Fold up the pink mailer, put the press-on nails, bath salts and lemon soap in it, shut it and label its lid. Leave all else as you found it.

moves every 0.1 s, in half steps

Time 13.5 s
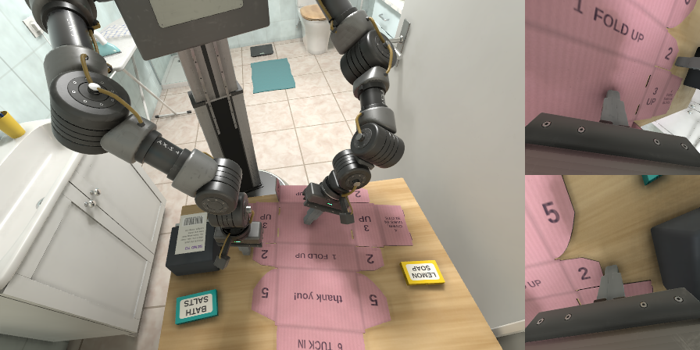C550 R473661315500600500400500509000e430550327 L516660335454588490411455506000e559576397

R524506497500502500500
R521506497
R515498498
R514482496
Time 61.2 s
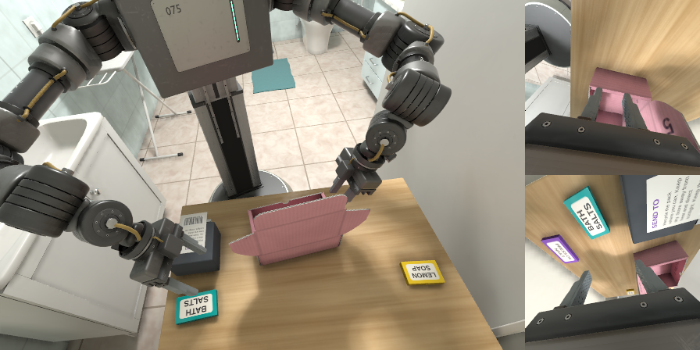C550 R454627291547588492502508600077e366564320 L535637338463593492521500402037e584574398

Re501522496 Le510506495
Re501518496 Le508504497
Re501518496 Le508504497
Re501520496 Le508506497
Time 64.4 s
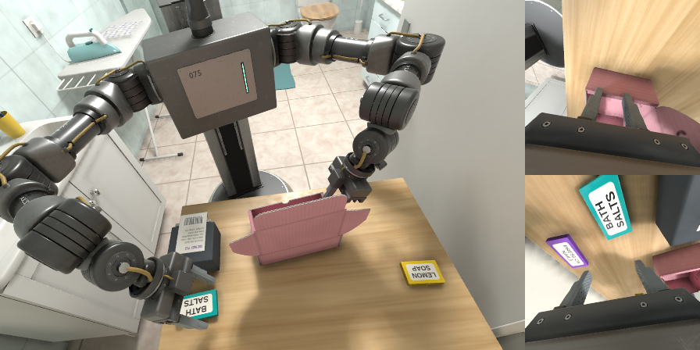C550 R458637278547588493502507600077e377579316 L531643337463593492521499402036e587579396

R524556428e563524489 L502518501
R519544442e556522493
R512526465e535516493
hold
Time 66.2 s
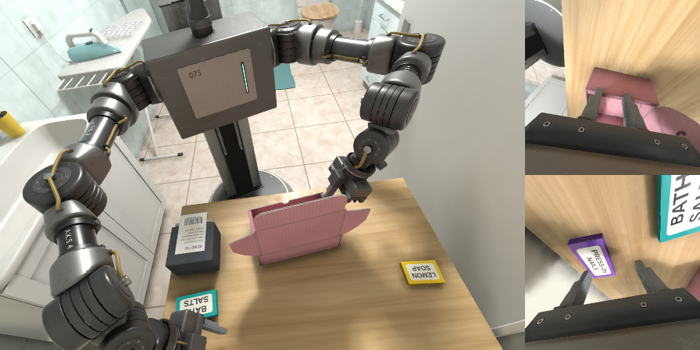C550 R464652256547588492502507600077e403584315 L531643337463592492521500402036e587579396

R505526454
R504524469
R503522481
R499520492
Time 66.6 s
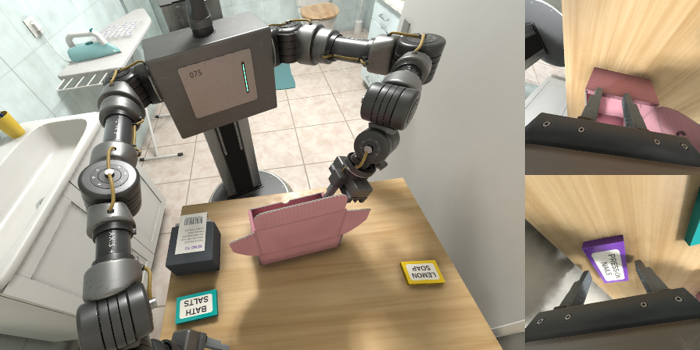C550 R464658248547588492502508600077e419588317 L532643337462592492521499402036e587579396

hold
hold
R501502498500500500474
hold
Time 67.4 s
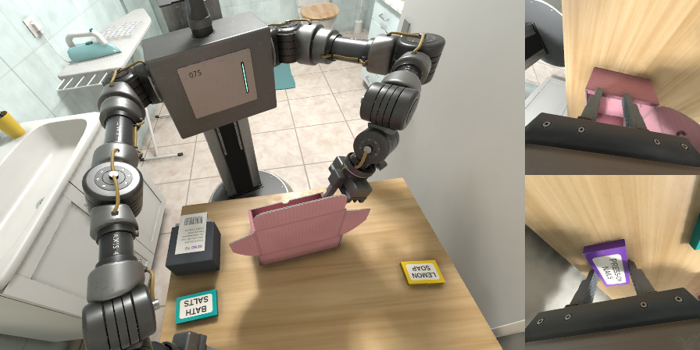C550 R464659248547588492502508600054e419589318 L531643337463592492521500402036e587579396

hold
R501502498500500500496
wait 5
R501488508500502500500
R499478523502502501500e448476486
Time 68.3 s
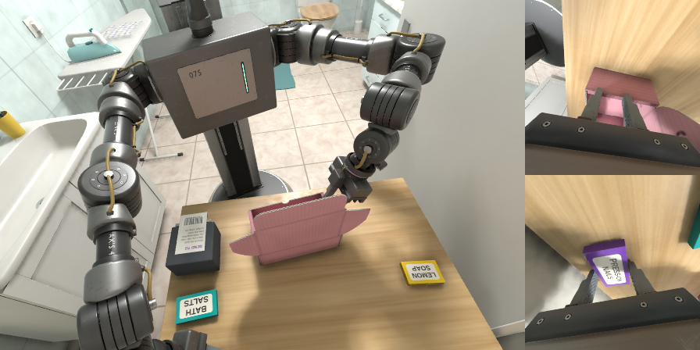C550 R464658249547588491503508600054e418589317 L531643337462592492521500402036e587579396

R498468541e397476481
R496466553
R493454563
R490444581501498498500
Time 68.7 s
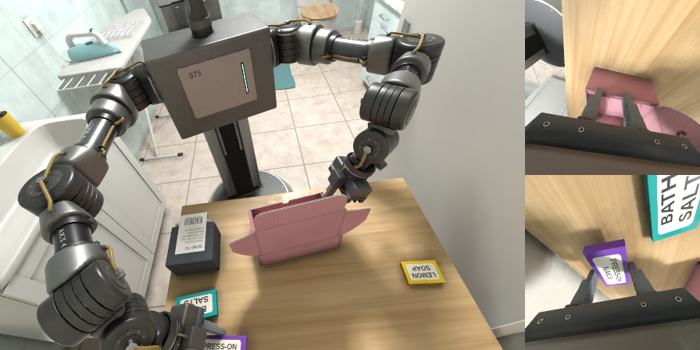C550 R463649260546588491503508600054e397585314 L531643337463592492521500402036e587579396

R478432595500496500500
R457432601500492500500e385470513
R447438606503488500500e389454520
R448454620504486498500e397458527
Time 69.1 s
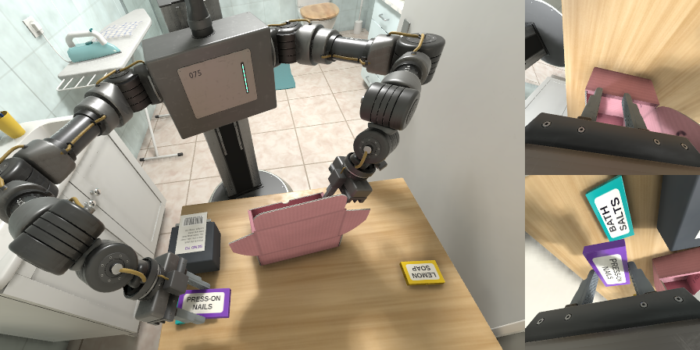C550 R455636281547588493498509600054e373580317 L531643337463592492521500402036e587579396

R463470633504486501500
R485488641504486501500
R516500639504486501500
R549508626504488501500
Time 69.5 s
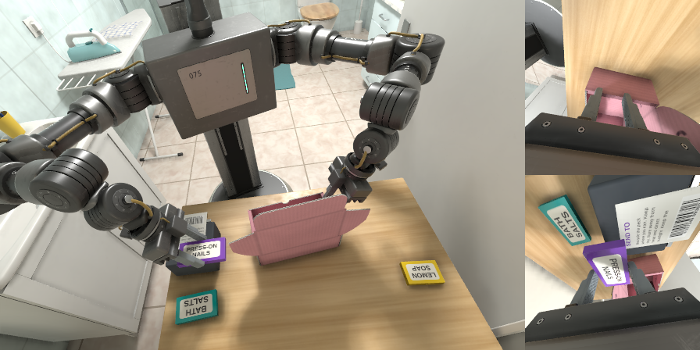C550 R453633308548588497489509599054e361578320 L531643337463592492521499402036e587579396

R586506605504488501500
R617508573504490501500e610490471 L502518501501500498500
R636508545503492500500
R641506530500494500500
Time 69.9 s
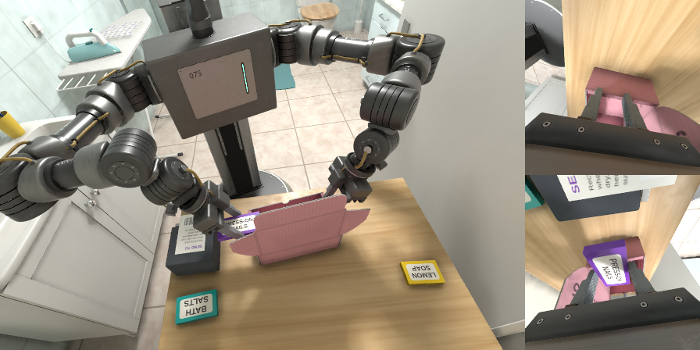C550 R477634321547588501483508598054e380577316 L531643337463592492521500402036e587579396

R642506526500496500500
R639510523500496500500
R622528519500496500500
R586558511
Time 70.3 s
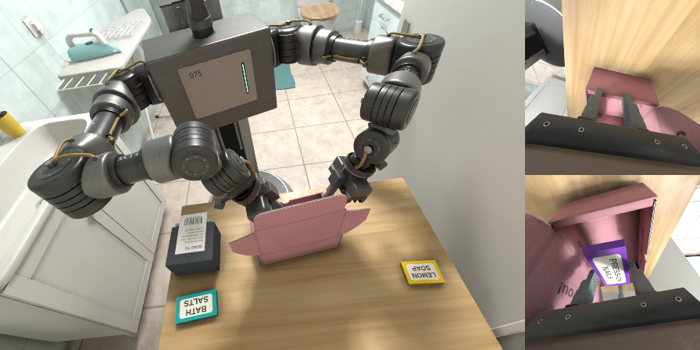C550 R502637326547588503480508598054e408578315 L532643337462592492521500402036e587579396

R548582502
R520594496
R504586495
R500566497
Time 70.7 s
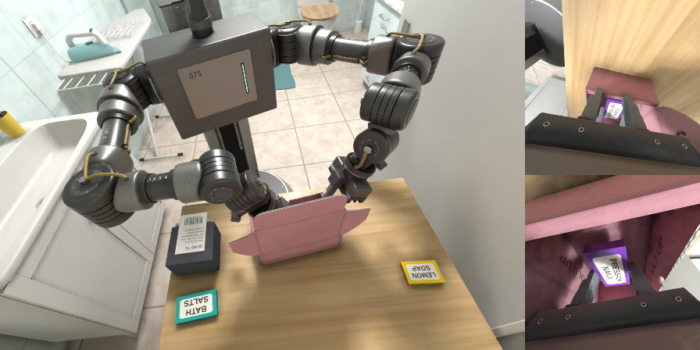C550 R506652326547588503480508598054e414589316 L531643337463592492521500402036e587579396

R500542497
R500524497
R500510497500500500515
hold
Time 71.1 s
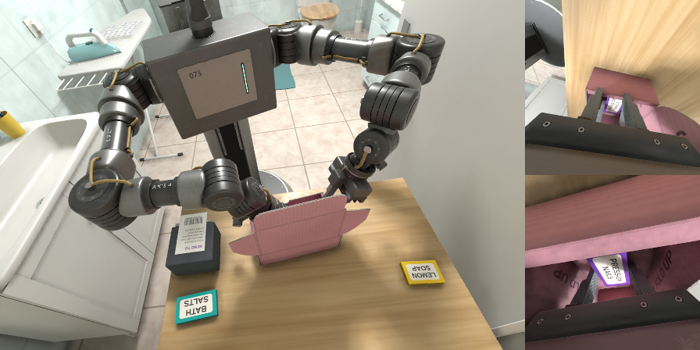C550 R506658325547588502480508598054e413593316 L531643337463592492521500402036e587579396

hold
R501502498
hold
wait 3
R501472498
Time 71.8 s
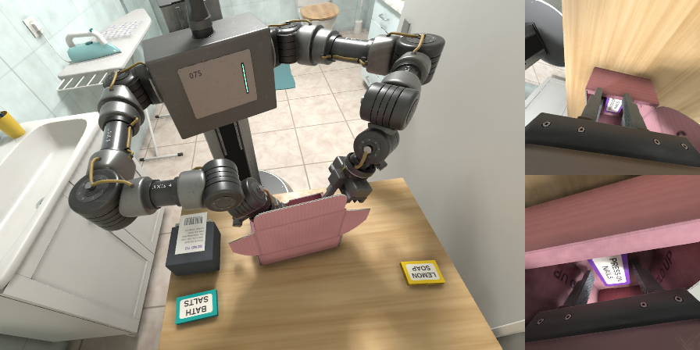C550 R506658325547588502480508598069e413593316 L531643337462592492521500402036e587579396

R501438498
R501406498
R494402500
R469420496
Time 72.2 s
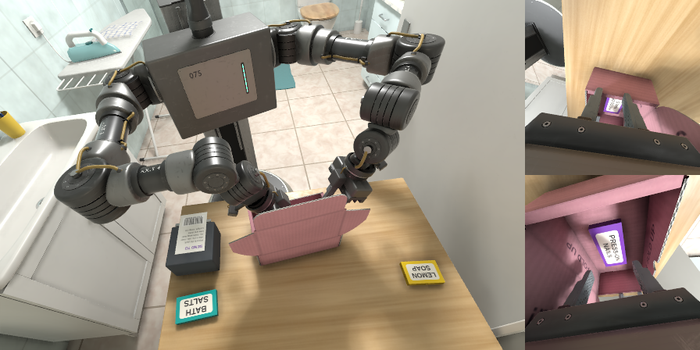C550 R506642326547588502480508598069e413583316 L531643337462592492521500402036e587579396

R434450493502500501503
R396482489503500503500e402466491
R373494487505500504504e378472494
R360500487503502505500e367486500
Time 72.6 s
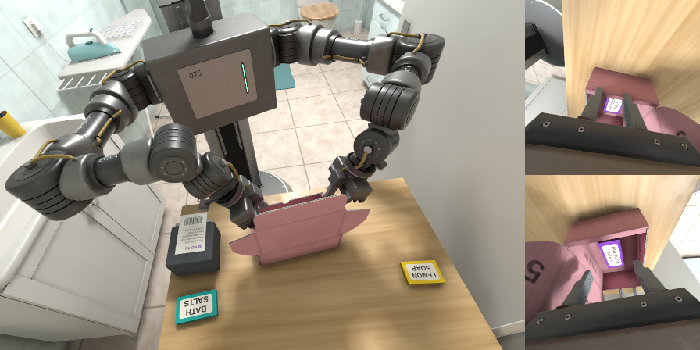C550 R488635324546589503480507598073e396576315 L531643337462592492521500402036e587579396

R359502488e366500510
R359504488503500505500e364498519
R360504484503500505505
R368504469503502505500
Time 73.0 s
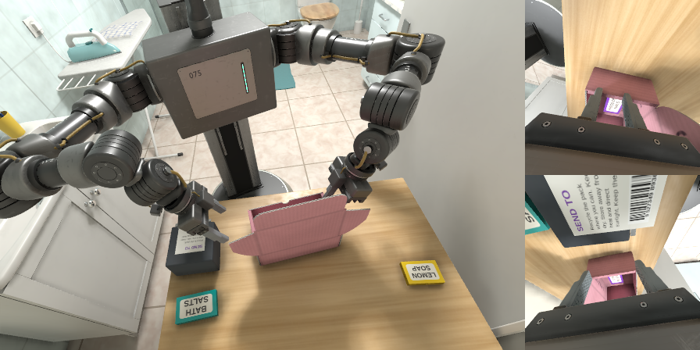C550 R459635322544590504481505598078e369576318 L531643337462592492521500402036e587579396

R382504447503502505500
R423502412505502507500e448486520
R468502382503502505503e507472501
R505504364502502507500e553470482
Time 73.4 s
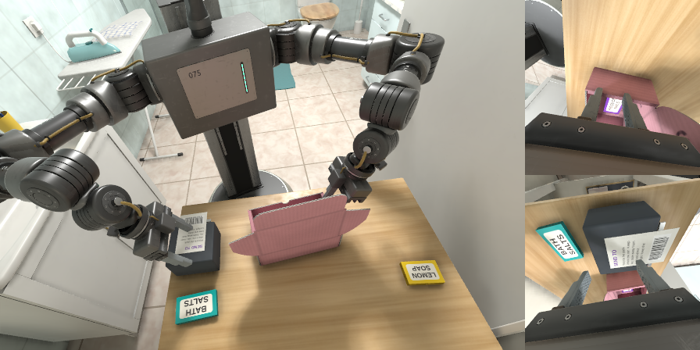C550 R442635310541591505482503598081e357574323 L531643337463593492521500402036e587579396

R520512368
R522528384500502506500
R515548407500502506503
R503566444
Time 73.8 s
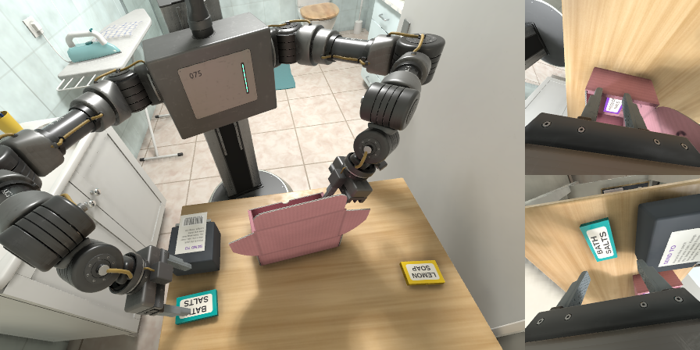C550 R445639286538592506483500599084e371573318 L531643337463592492521500402036e587579396

R495568475
R495548493
hold
hold
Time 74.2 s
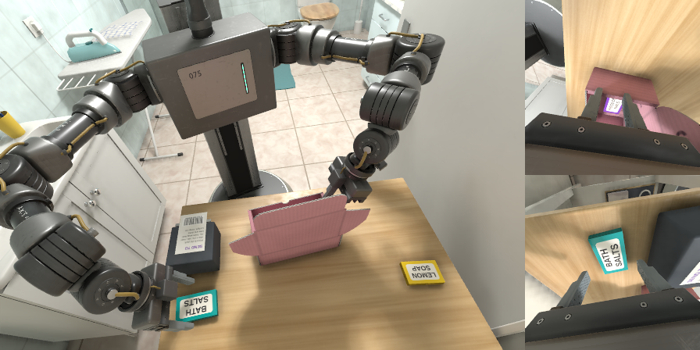C550 R444649281537593506483500599084e373578317 L531643337463592492521500402036e587579396

hold
R501502498502500501500
R501508498
R501528498
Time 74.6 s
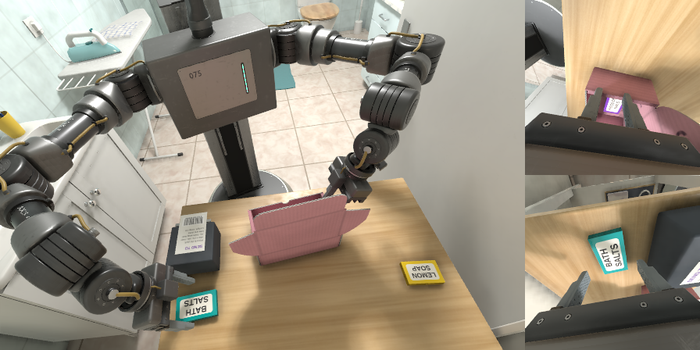C550 R444649281537593506483500599084e373578317 L531643337463592492521500402036e587579396

R501550498
R498556499
R501544498
R501524498
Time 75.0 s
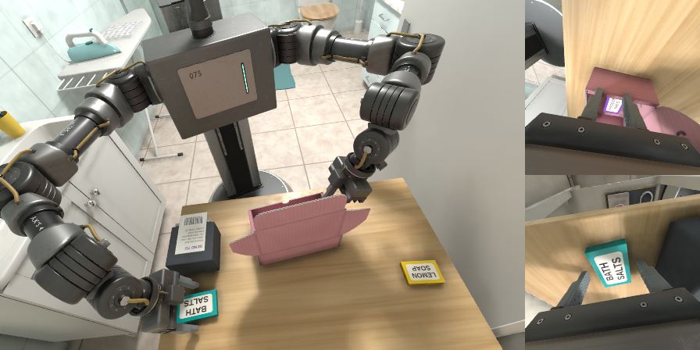C550 R444659281537593507483500599084e373584316 L531643337463592492521500402036e587579396

hold
R501502498
R501502498500500500470
hold
hold
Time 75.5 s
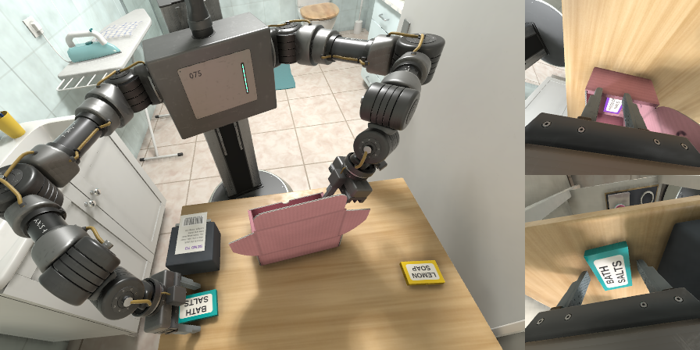C550 R444660281537593506483500599084e373584316 L531643337463592492521500402036e587579396

hold
hold
hold
hold
hold
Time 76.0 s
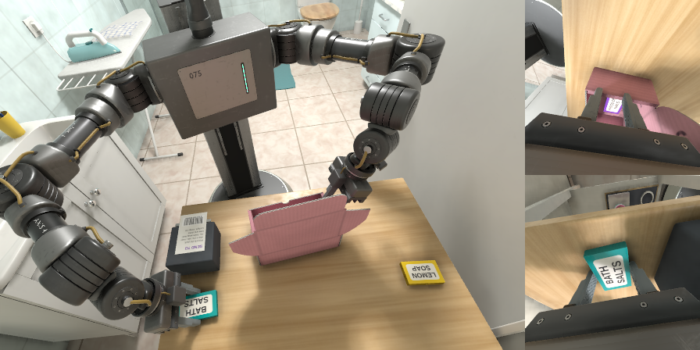C550 R444660281537593506483500599057e373584316 L531643337463592492521500402036e587579396

R501470498
R501438498
R501406498e496438505
R502400507e495436506
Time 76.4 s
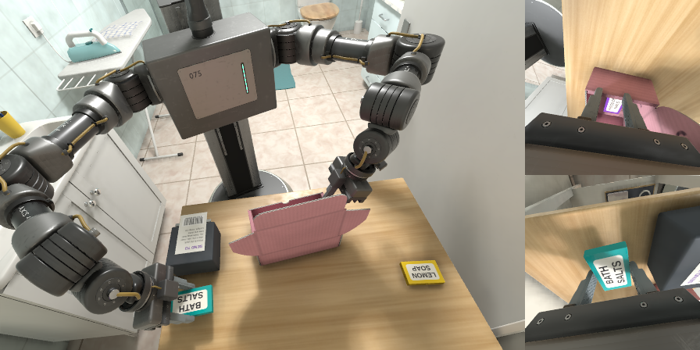C550 R444647281537593506483500599057e373578317 L531643337463592492521500402036e587579396

R505410534e478434513
R509438569e466456515
R511470606e454482516
R514488627500498500500e457502513
